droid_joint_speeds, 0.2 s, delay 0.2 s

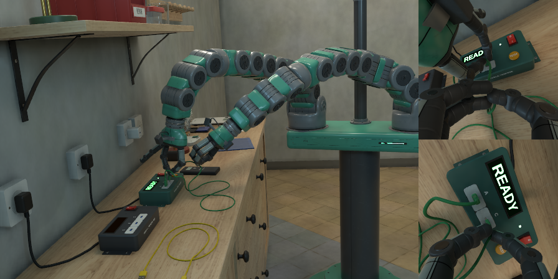R joints 8 24 4 3 -13 30 80, 810 -475 876, 5 -19 -98, -12 -97 19, 42, tips 0 -3 142, 12 104 127, -12 7 146. L joints -56 23 16 8 33 12 -6, 774 -404 899, 39 -68 -62, -88 -8 -47, 0, tips 0 7 130, 12 -3 130, -12 -2 132. Camera 1986 240 1279, -88 -42 -22, -42 91 -8

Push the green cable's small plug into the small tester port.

[0.00, 0.00, 0.00, 0.00, 0.00, 0.00, 0.00, 0.79, 0.000, 0.000, 0.000, 0.000, 0.000, 0.000, 0.000, 0.000, 0.000, 0.01, -0.01, -0.01, 0.00, -0.02, 0.00, 0.02, 1.00, 0.000, 0.000, 0.000, 0.000, 0.000, 0.000, 0.000, 0.000, 0.000]
